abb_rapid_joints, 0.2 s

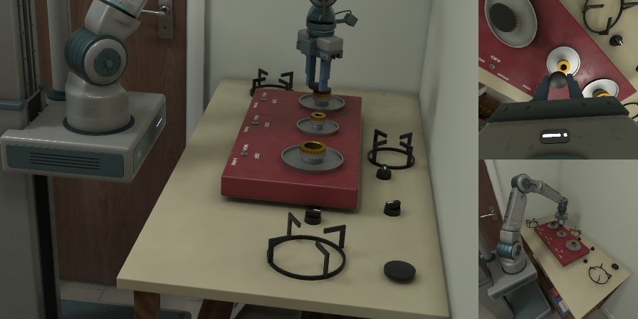R joints -43 31 -36 99 21 57 -45, 552 145 996, 0 -1 -100, 70 -71 1, 34. Torso joints 521. Base. Camera 597 -1652 1627, -11 90 -42, 99 14 3
MoveAbsJ [-42.8,31.3,-35.6,98.6,20.7,56.8,-45.1], vmax, fine, tool0;
g_MoveTo 34.4;
Set_torso [520.9];
Set_base [0.0,0.0,0.0];

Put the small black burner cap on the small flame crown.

MoveAbsJ [-40.6,32.9,-34.8,98.1,21.7,55.6,-46.5], vmax, fine, tool0;
g_MoveTo 24.6;
Set_base [0.1,0.0,0.0];
